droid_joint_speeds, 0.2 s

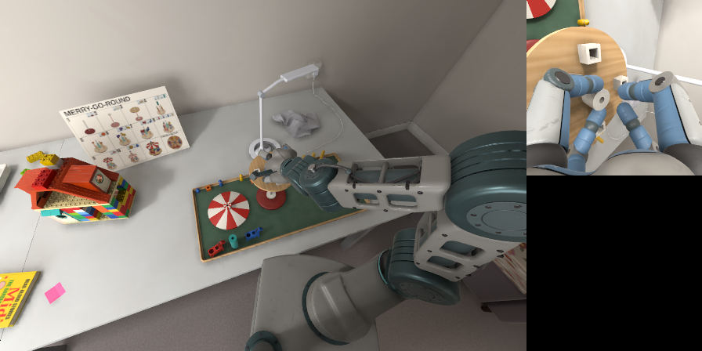R joints 59 -129 7 129 30 4 75, 452 202 982, 66 34 -67, 74 -43 52, 31, tips 0 -32 157, 20 0 153, 0 18 153, -29 0 157. Torso joints 565. Base. Head 8 55. Camera 12 173 1526, 57 8 -82, 14 -99 0

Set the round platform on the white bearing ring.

[-0.17, 0.11, 0.01, 0.12, 0.04, -0.08, 0.11, 0.90, 0.000, 0.000, 0.000, 0.000, 0.000, 0.000, 0.000, 0.000, 0.000, 0.000, 0.000, 0.000, 0.001, 0.000, 0.000, 0.00, 0.00, 0.00]
